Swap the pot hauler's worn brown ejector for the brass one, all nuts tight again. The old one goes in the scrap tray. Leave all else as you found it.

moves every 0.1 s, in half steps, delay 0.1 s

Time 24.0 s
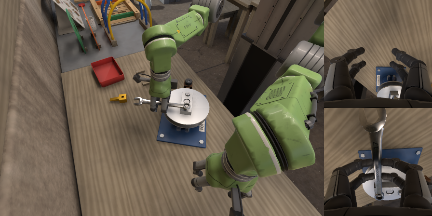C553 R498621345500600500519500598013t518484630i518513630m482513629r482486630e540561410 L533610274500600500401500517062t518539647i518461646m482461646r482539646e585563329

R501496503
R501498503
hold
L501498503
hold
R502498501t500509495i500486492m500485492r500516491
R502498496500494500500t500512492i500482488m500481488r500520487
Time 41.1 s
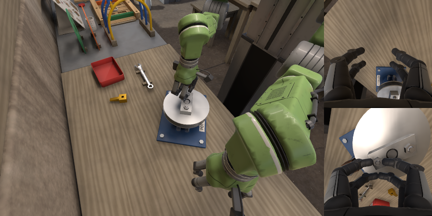C553 R520621359500600501447500415013t518485630i518514630m482506630r482494629e552576427 L533610274500600500401500517062t518539647i518461646m482461646r482539646e585563329

R502498501500494500500
R500498496500454500500t500506497m500492496r500508496
R496498489498412499500
R498498486498392499500
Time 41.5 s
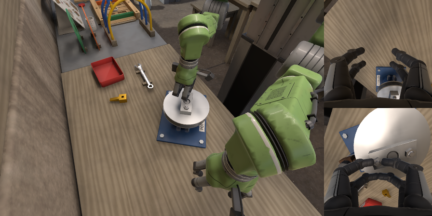C553 R519621358500600500487500401012t518486630i518514630m482506630r482494630e552576426 L533610274500600500401500517062t518539647i518461646m482461646r482539646e585563329

R501498485500388500500
R505498485500390500500
R509498487500388500500
R513498488500388500500
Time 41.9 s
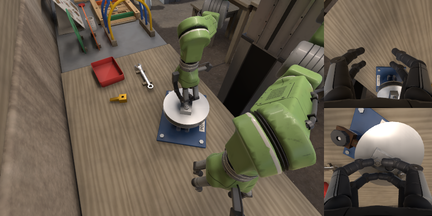C553 R520621355500600501555501417012t518486630i518514630m482506630r482494630e551573424 L533610274500600500401500517062t518539647i518461646m482461646r482539646e585563329

R513498491500388500500
R516498495498390499500
R518498496498388499500
R518498500500388500500
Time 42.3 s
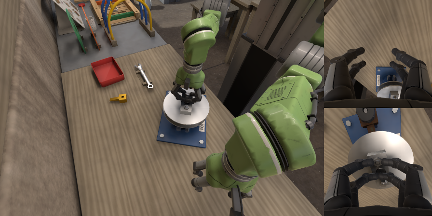C553 R523621353500600500599500484012t518486630i518514630m482506630r482494630e551571424 L533610274500600500401500517062t518539647i518461646m482461646r482539646e585563329

R519498503500388500500
R519498507500388500500
R515498510500390500500
R513498513500388500500
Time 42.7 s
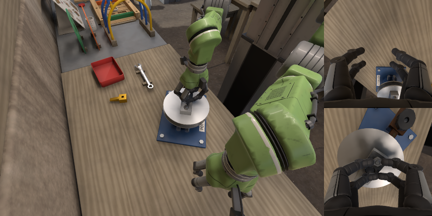C553 R527621354500600500579500562012t518486630i518514630m482506630r482494630e552568426 L533610274500600500401500517062t518539647i518461646m482461646r482539646e585563329

R512498515500388500500
R509498518500388500500
R504498518500388500500
R502498519500388500500
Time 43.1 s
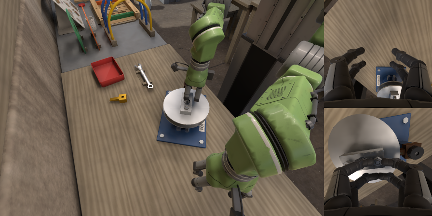C553 R528621357500600500497500600012t518486630i518514630m482506630r482494630e554566429 L533610274500600500401500517062t518539647i518461646m482461646r482539646e585563329

R500498518500388500500
R495498518500388500500
R492498516500388500500t500505498i500493497m500494497r500506497
R489498513500388500500t500502499i500497499m500498499r500502499
